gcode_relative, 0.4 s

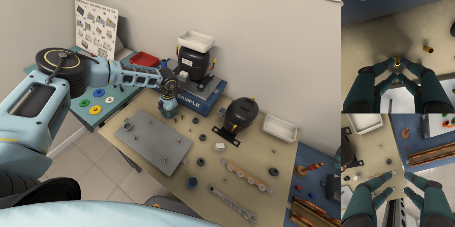R 315 -389 1035, 0 1 -100, -62 -79 -1, 24, tips 19 -20 131, 19 20 131, -19 20 131, -19 -20 131. L 519 120 820, 0 0 -100, -58 -81 0, 10, tips 19 11 131, 19 -14 131, -19 -9 132, -19 6 131. Base. Camera 125 15 1379, 58 13 -80, 22 -97 0

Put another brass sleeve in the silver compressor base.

T1 G91 G1 X0.0 Y0.0 Z0.0 A0.0 B0.0 C0.0 S23.8
T2 G91 G1 X0.0 Y0.0 Z0.0 A0.0 B0.0 C0.0 S0.0
T2 M100 (thumb) 0.0 -4.1 0.1
T2 M100 (index) 0.0 2.3 0.0
T2 M100 (middle) 0.0 2.2 -1.1
T2 M100 (ring) 0.0 -0.8 -0.6
